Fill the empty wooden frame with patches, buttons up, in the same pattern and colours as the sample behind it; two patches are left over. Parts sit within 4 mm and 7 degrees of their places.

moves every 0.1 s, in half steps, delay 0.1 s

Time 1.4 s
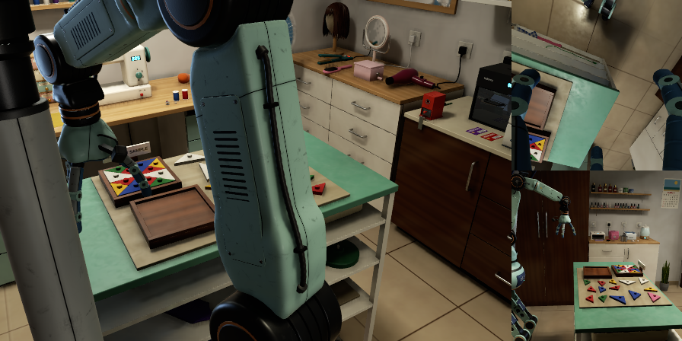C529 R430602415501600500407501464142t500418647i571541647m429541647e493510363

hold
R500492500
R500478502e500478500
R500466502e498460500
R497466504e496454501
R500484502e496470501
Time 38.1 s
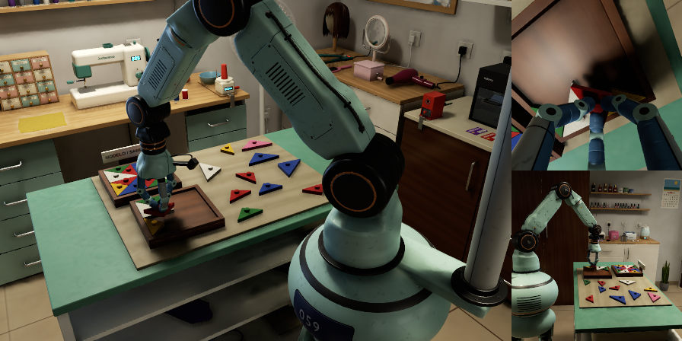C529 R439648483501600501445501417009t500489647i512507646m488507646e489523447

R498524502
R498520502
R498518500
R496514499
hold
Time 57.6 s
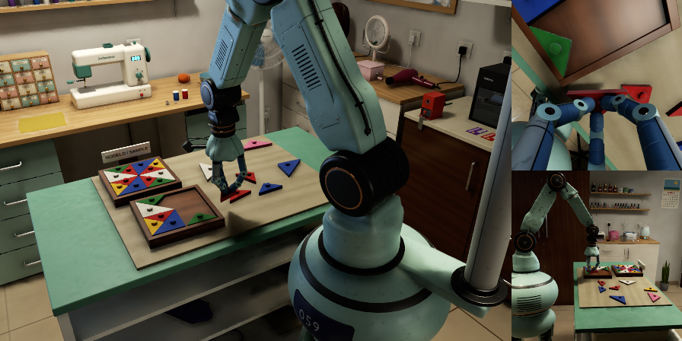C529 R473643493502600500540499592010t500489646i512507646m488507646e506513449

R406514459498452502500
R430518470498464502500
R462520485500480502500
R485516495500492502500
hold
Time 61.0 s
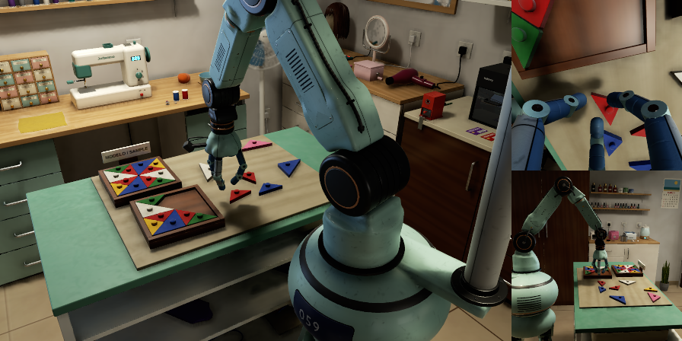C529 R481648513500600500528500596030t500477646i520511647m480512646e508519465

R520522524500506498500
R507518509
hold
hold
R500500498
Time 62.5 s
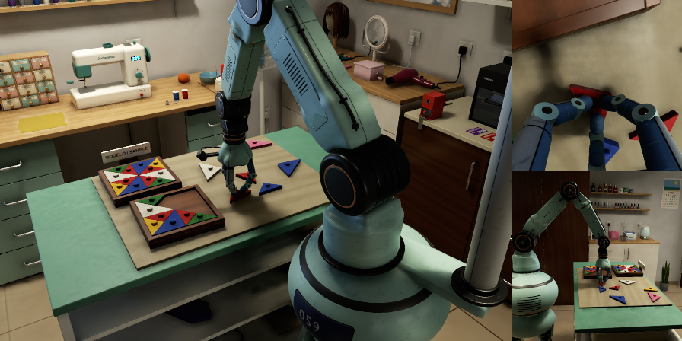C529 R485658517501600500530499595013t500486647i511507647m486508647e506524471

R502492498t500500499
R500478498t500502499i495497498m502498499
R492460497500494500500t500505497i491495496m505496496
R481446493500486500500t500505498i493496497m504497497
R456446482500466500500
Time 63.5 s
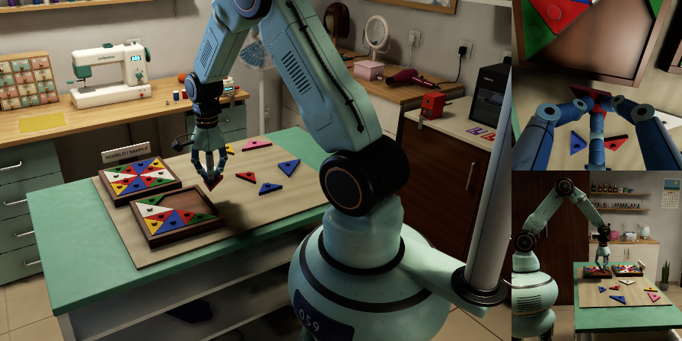C529 R465643510501600501479499598010t500488647i511506647m488507646e502519460

R406502466498426502500i494496497m506497497
R412506467500430502500
R426512471500442502500m506496497
R445518478500458500500t500506497i493495496
R471518491500478500500
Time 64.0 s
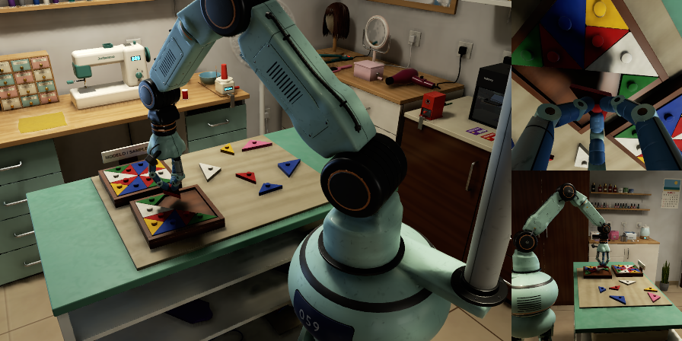C529 R441645500501600501423500564010t500488647i511507647m488507646e491526456

R490514496500492502500
R500508500m507496497
hold
hold
hold
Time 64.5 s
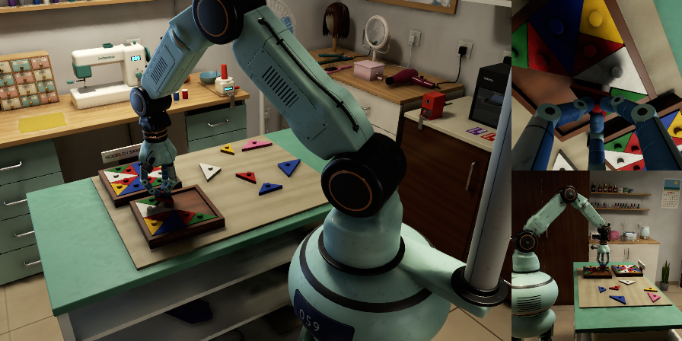C529 R437648499500600500417500556009t500488647i511507646m488507646e488528456

R500510498500496498500
R500518498502492498500
R500522498
R500520498
R496518499
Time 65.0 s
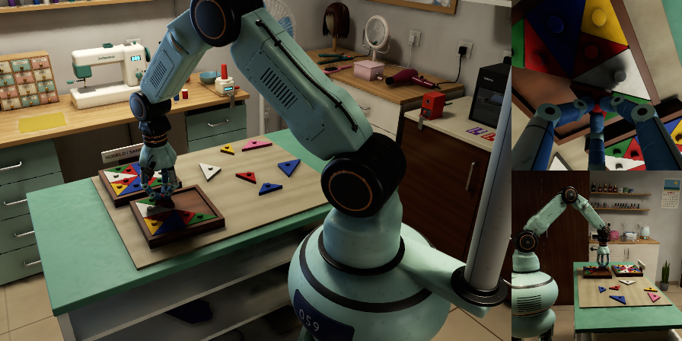C529 R437651499501600501415500553009t500488647i511507646m488507646e487530457

R496514499
R496508497
R498502498
hold
hold
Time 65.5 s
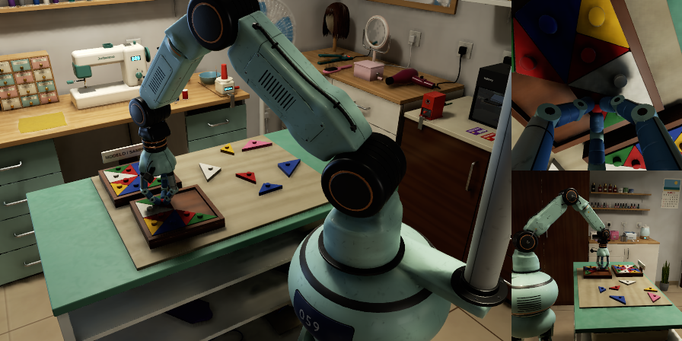C529 R437654498501600502415500553010t500488647i511507647m488507647e485531457

R500500500t500503499i497498499m504498498
Rt500501500i499500500m501500500
Rt500498500i502501500m498501500
R500498500t500496500i504502500m496502500
R500488500t500489499i509505499m492505499
R501476504500498500500t500490500i508504500m493504500
R510472522500490500500t500494500m496502500
R522472546500480500500
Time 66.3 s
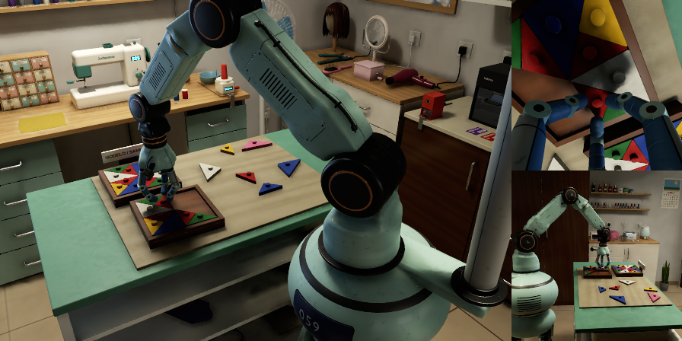C529 R438650500501600502414500550029t500477647i519511646m480512646e487529457

R534480571498468500500
R542488588498460500500
R545494601500456500500
R549498604502454498500
R549500604500452498500
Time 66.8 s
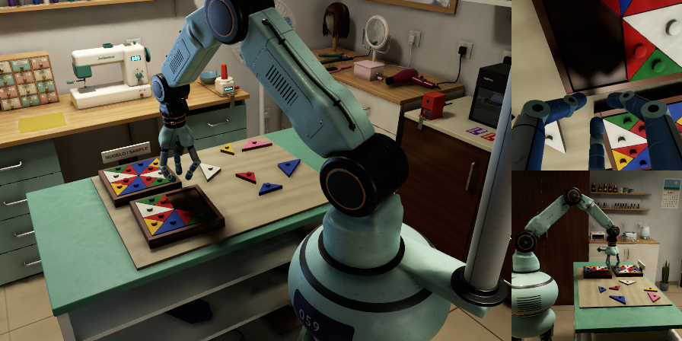C529 R449646524501600501401501516030t500477647i520512647m480511646e493532469

R549502604500452500500
R549506604500454500500
R546510597502458500500
R535518577502464500500
R525524555502474500500
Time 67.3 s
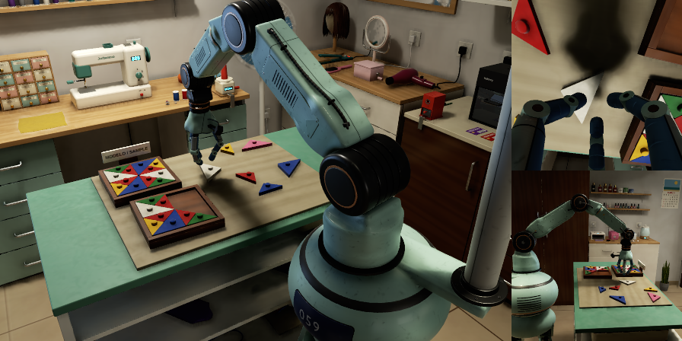C529 R461649550500600500403500476030t500477647i520512647m480511646e499542485

R513524531500486498500
R506518511
R500510500502498500500
R500504498
hold
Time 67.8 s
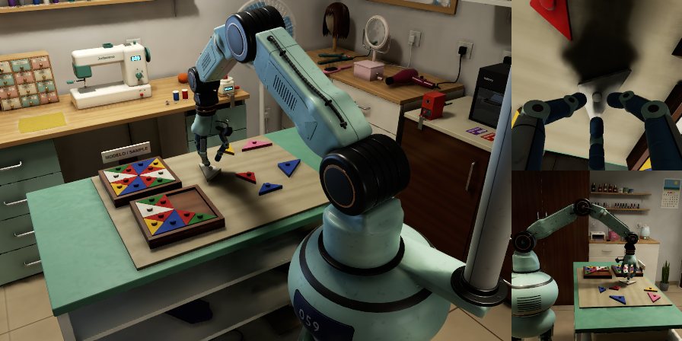C529 R463653554501600500405501470030t500477647i520512647m480511646e499546488

hold
R500518500t500505500i496497500m504498500
R500532500498502500500
R500530500t500505500i496497500m504498500
R500518500t500505500i495498500m504498500
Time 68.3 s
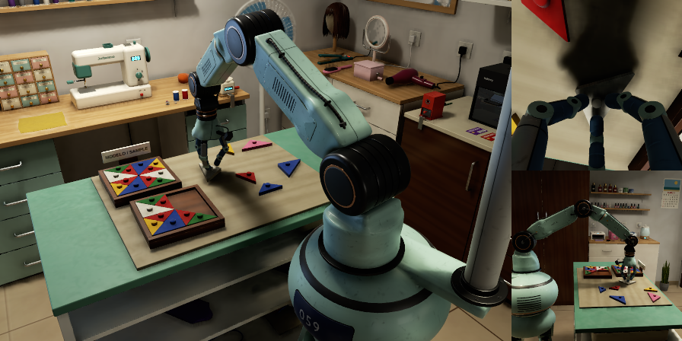C529 R463657554501600499404501470021t500482647i517509647m483510646e499548490

R500508500t500505500i495498500m504498500
Rt500505500i495498500m504498500
R500502500t500505500i495497500m504497500
R500500500t500501500i498498500m504497500
R500490500t500500499i500499499m504497500
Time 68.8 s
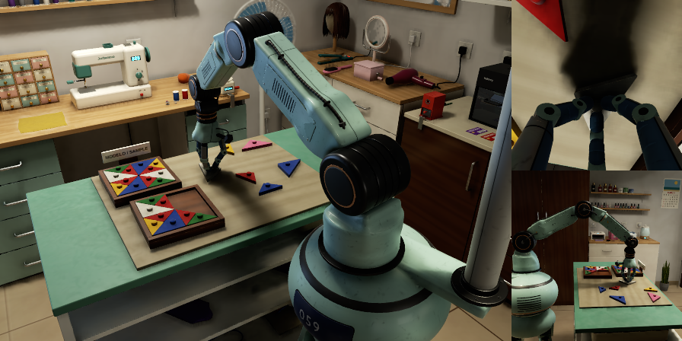C529 R463658554501600500404501470011t500487647i512507648m488507647e498549490

R500476498t500504498i496497498m503498498
R500456490500496500500t500508497i491495496m506497496
R500442476500488500500t500507498i493496497m504498497
R500444443500474500500t500505498
R497454410500460500500
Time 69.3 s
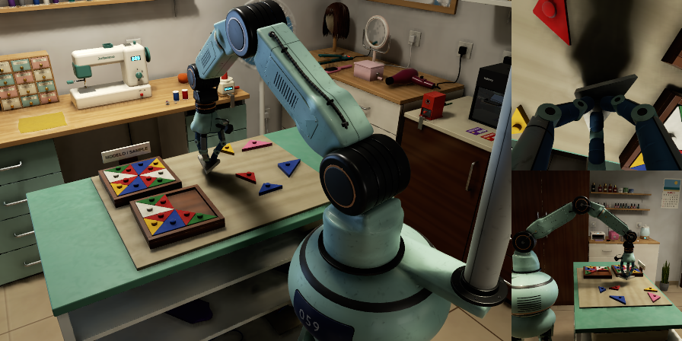C529 R463647548501600500408501461010t500488647i511507647m489507647e500539483

R497472388500450500500
R497488378500446500500t500505497m506497497
R497498374498444500500t500506497i493495496
R497500374498444500500m507496496
R497502378498446500500
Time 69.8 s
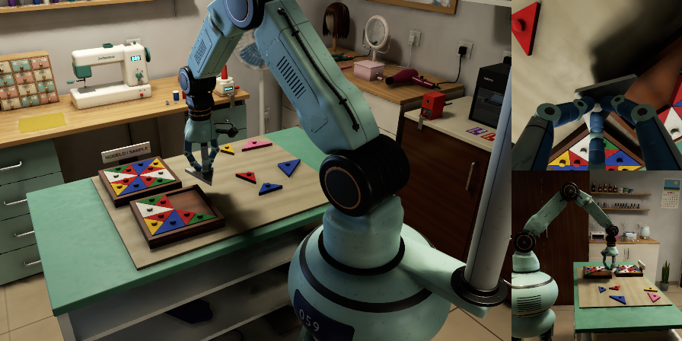C529 R462643516500600500437500422009t500488647i511507647m489507646e501522463

R497506386498448500500
R497514410498458500500i492494496
R497520433498470500500
R498518465498484500500
R500514488
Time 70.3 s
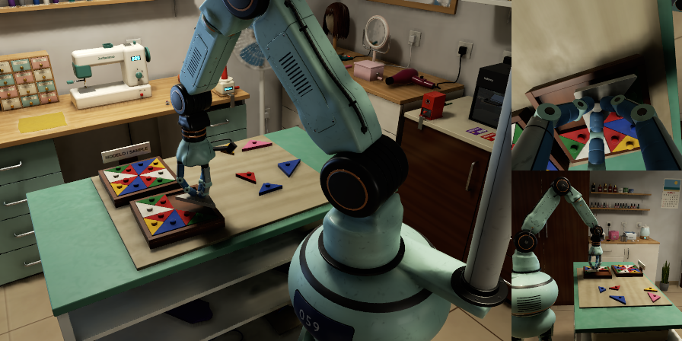C529 R462647494500600500467500406009t500488647i511507647m489506646e500518452

R500508498
hold
hold
hold
R500510502496496499500
R500518502494494497500
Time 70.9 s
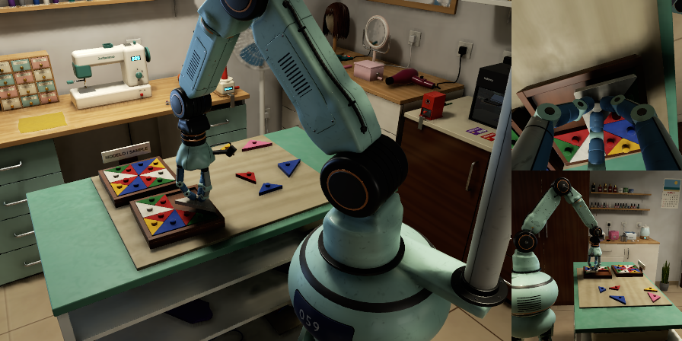C529 R462648493500600499468499405009t500488647i511507647m489506646e499519453

R500522502494496497500
R500522500
R505518497
R505514495
R505508497
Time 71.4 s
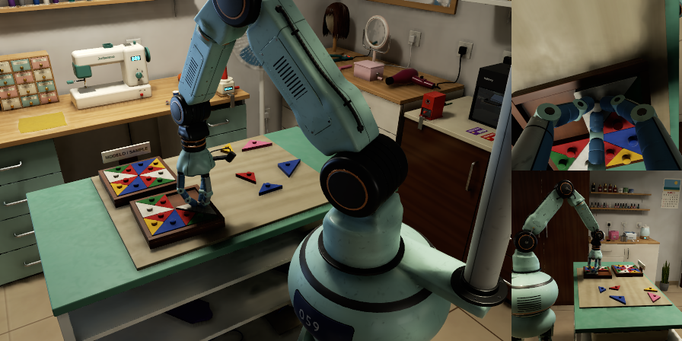C529 R462653493502600496470497405009t500488647i511507647m489506646e497522456

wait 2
Rt500504498i494495496m505498497
R500500500t500501499i498498499m502499499
Rt500499500i501501500m499500500
R500498500t500497500i503502500m497502500
R502488500t500495500i504503500m496503500
R506476503500502500500t500490500i509505499m491505500
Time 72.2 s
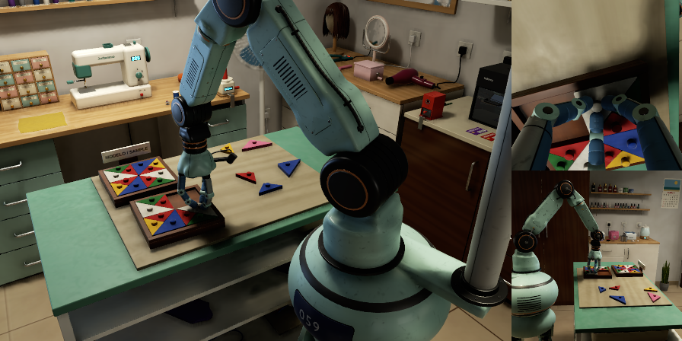C529 R462653493502600496470497405015t500485647i513509647m486508646e497521456

R519470520502506500500t500492500i507503499m494504500
R536474539502510500500i505502500
R557482560500516500500t500499500
R568490577500520500500
R576496586502524500500
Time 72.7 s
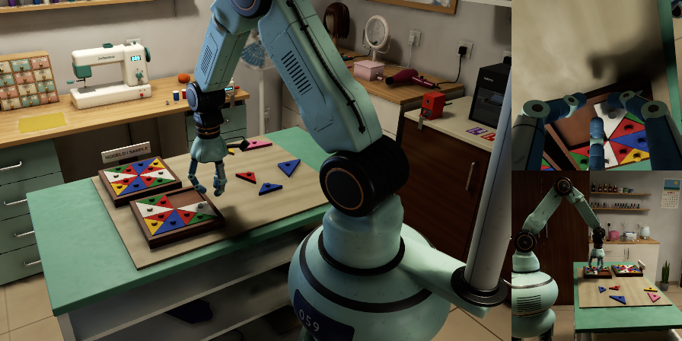C529 R474647505501600496459497409030t500477647i520512647m480512646e505518460

R580498587502524500500
R580500587502524498500
R582500589502524498500
R582500589504524499500
R580500589504524499500
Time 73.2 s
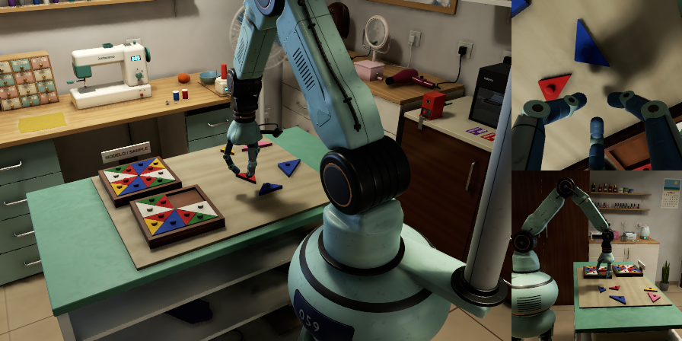C529 R495647529500600498440498420030t500477647i520512647m480512646e516521473

R580500587502524498500
R580500589502524498500
R580504587502524498500
R575508582504522499500
R561518567502518498500
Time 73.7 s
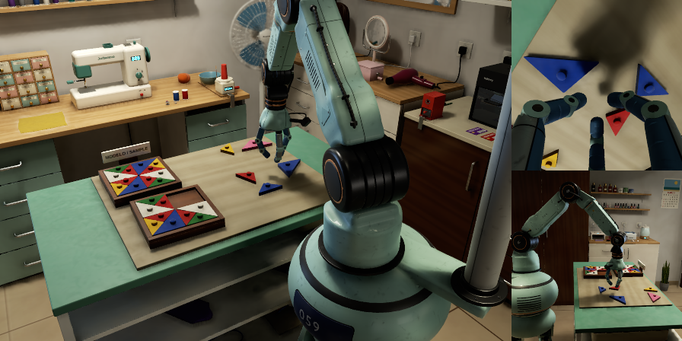C529 R517647552500600499424500436030t500477647i520512647m480512646e527528487

R544524548502512498500
R524524526502506498500
R508518510
R500510500502502500500
hold
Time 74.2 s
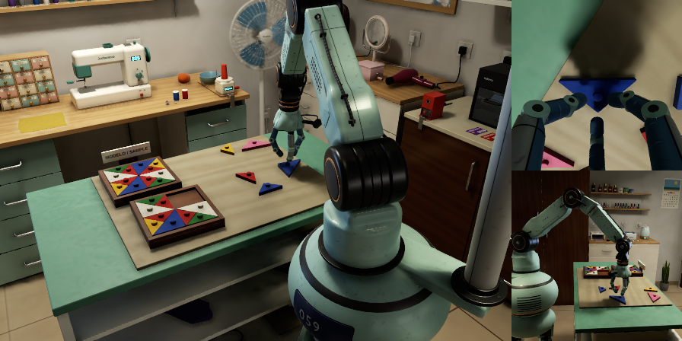C529 R523652559501600500420501440030t500477647i520512647m480512646e530533493

R500500500500500500500
hold
hold
R500518500t500505500i495497500m504498500
R500534498
